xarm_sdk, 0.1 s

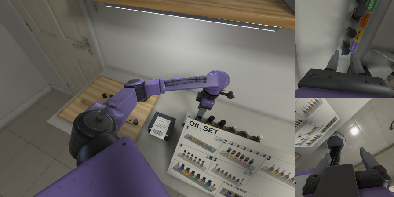R 310 -280 1242, 0 0 -100, 0 -100 0, 94. L 548 198 988, 0 0 -100, -83 -55 0, 36. Base. Head 53 50. Camera 97 61 1538, 39 51 -77, 80 -60 0
right.set_servo_cartesian([310.5, -280.0, 1241.6, -179.9, 0.0, 0.0])
right.set_gripper_position(850)
left.set_servo_cartesian([547.7, 198.0, 987.6, 180.0, -0.3, -56.4])
left.set_gripper_position(328)
base.move(0.0, 0.0, 0.0)
head.move(53.1, 49.9)

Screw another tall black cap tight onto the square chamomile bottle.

right.set_servo_cartesian([310.1, -279.3, 1241.9, -180.0, 0.0, 0.0])
left.set_servo_cartesian([527.9, 226.8, 998.9, 180.0, 0.2, -26.1])
head.move(53.0, 49.9)
